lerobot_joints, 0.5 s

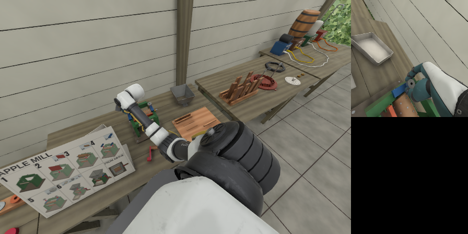R joints 28 6 90 12 -80 -9, 578 -250 918, 0 1 -100, 99 17 0, 17, tips 11 35 123, 24 63 125, 13 70 125, -10 43 56, -22 42 51. Torso joints 399. Base. Head -50 51. Camera 46 -63 1495, 39 -48 -79, -77 -64 1
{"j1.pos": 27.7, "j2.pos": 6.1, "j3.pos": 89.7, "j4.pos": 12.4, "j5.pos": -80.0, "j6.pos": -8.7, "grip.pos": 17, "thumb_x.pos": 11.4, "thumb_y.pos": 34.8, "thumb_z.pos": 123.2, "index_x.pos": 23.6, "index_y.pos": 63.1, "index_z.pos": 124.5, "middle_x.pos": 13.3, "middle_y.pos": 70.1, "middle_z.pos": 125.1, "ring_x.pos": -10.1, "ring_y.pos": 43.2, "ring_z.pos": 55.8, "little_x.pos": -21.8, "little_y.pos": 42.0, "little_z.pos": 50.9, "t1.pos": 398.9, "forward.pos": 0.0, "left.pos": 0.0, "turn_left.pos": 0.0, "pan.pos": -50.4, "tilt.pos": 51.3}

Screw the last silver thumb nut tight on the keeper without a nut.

{"j1.pos": 27.7, "j2.pos": 5.9, "j3.pos": 89.5, "j4.pos": 12.1, "j5.pos": -79.8, "j6.pos": -8.1, "grip.pos": 16, "thumb_x.pos": 11.0, "thumb_y.pos": 33.6, "thumb_z.pos": 123.1, "index_x.pos": 23.6, "index_y.pos": 64.6, "index_z.pos": 124.3, "middle_x.pos": 13.6, "middle_y.pos": 71.8, "middle_z.pos": 125.0, "ring_x.pos": -10.2, "ring_y.pos": 43.5, "ring_z.pos": 55.6, "little_x.pos": -21.5, "little_y.pos": 42.0, "little_z.pos": 50.9, "t1.pos": 399.0, "forward.pos": 0.0, "left.pos": 0.1, "turn_left.pos": 0.0, "pan.pos": -50.3, "tilt.pos": 51.2}
